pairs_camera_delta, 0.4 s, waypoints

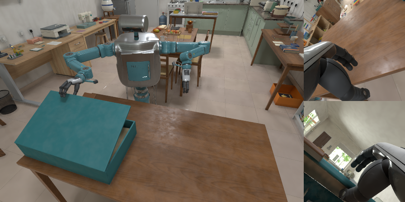R -480 -24 946, -23 95 -21, -22 -26 -94, 55, tips 15 12 124, 21 81 125, 4 81 125. L 228 -88 1174, 2 80 60, -3 -60 80, 57, tips 15 -11 124, 21 -83 125, 4 -83 125. Base. Camera 1592, -2 -80 -60

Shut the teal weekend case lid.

R: position x=+4 y=+14 z=+24 rotation rx=-0.9 ry=-0.1 rz=+0.1 grip=-1 thumb thumb_x=+0 thumb_y=+1 thumb_z=+0 index index_x=+0 index_y=+0 index_z=+0 middle middle_x=+0 middle_y=-1 middle_z=+0 | L: position x=+0 y=+0 z=+0 grip=+1 thumb thumb_x=+0 thumb_y=+0 thumb_z=+0 index index_x=+0 index_y=+1 index_z=+0 middle middle_x=+0 middle_y=+0 middle_z=+0 | base forward=+0 left=+0 turn_left=+0.0
